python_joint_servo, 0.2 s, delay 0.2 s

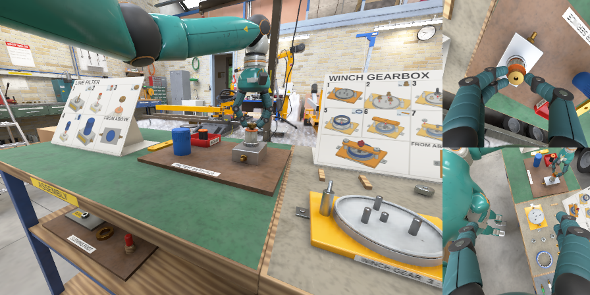R joints 101 55 -18 91 -55 110 -106, 367 -109 466, -10 62 -78, 99 17 0, 126, tips 0 -75 146, 12 74 147, -12 74 147. L joints 81 57 -47 59 -102 102 156, 593 369 123, 0 0 -100, -76 65 0, 25, tips 0 22 145, 12 -21 146, -12 -20 146. Torso joints 469. Base. Head 46 17. Camera 173 67 204, 66 69 -30, 72 -70 0
right.servo_j([1.755, 0.960, -0.317, 1.589, -0.956, 1.914, -1.854])
right.gripper.move(0.126)
right.move_thumb(0.000, -0.075, 0.146)
right.move_index(0.012, 0.074, 0.147)
right.move_middle(-0.012, 0.074, 0.147)
left.servo_j([1.420, 1.000, -0.817, 1.034, -1.786, 1.779, 2.730])
left.gripper.move(0.025)
left.move_thumb(0.000, 0.022, 0.145)
left.move_index(0.012, -0.021, 0.146)
left.move_middle(-0.012, -0.020, 0.146)
torso.move(0.469)
base.move(0.000, 0.000, 0.000)
head.move(0.801, 0.304)

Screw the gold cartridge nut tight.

left.servo_j([1.417, 0.999, -0.811, 1.037, -1.793, 1.781, 2.911])
left.gripper.move(0.018)
left.move_thumb(0.000, 0.016, 0.144)
left.move_index(0.012, -0.014, 0.145)
left.move_middle(-0.012, -0.013, 0.146)
head.move(0.799, 0.303)
